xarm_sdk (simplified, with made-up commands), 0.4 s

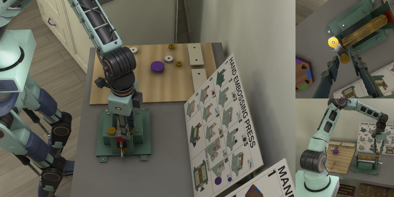R 494 -314 154, 0 -1 -100, 30 95 -1, 36. Base. Camera 575 -965 1046, -1 65 -76, 100 -2 -3
arm.set_servo_cartesian([494.1, -314.3, 154.1, -179.7, 0.3, 162.5])
arm.set_gripper_position(221)
base.move(0.0, 0.0, 0.0)

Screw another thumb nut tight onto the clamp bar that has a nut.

arm.set_servo_cartesian([493.8, -314.4, 155.1, -179.5, -0.1, 215.9])
base.move(0.0, 0.2, 0.0)
